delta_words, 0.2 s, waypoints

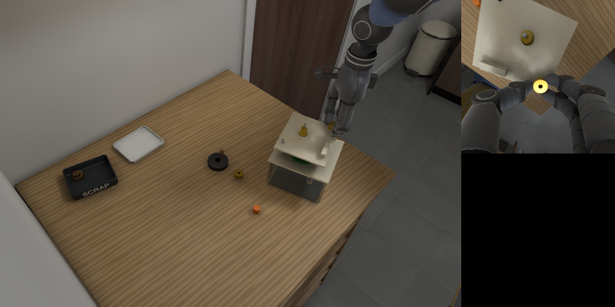R 280 580 627, -1 100 0, 14 0 99, 16, tips 0 -19 177, 15 21 178, -15 18 178. Base. Camera 754, 2 74 67, 100 -3 0

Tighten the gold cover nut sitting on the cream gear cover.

R left 1 down 1 away 1 cw 23 close 16t500508497i500493498m500495498 B500500500
